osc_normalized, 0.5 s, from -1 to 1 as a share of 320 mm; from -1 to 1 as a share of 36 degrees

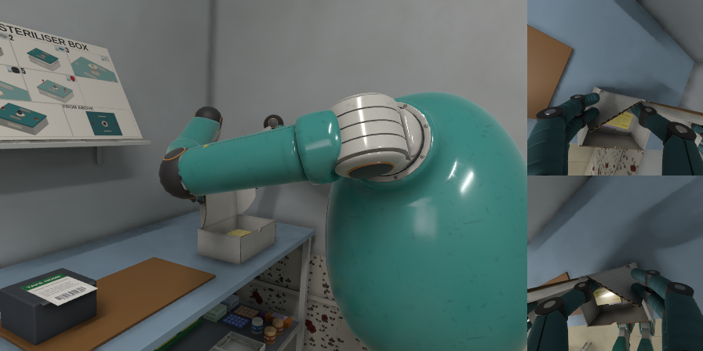R 594 -257 195, 27 32 -91, -26 -88 -39, 43, tips 0 -30 146, 12 30 147, -12 30 147. L 571 -12 196, 33 -27 -90, 40 -82 40, 43, tips 0 31 145, 12 -29 146, -12 -30 146. Base. Camera -129 742 398, 54 -83 -14, -84 -55 5

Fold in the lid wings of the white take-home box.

[-0.034, 0.106, 0.000, 0.100, 0.121, -0.319, 0.31, 0.000, 0.000, 0.000, 0.000, 0.000, 0.000, 0.000, 0.000, 0.000, -0.017, -0.107, -0.001, -0.120, 0.105, 0.321, 0.31, 0.000, 0.000, 0.000, 0.000, 0.000, 0.000, 0.000, 0.000, 0.000, 0.000, 0.000, 0.000]
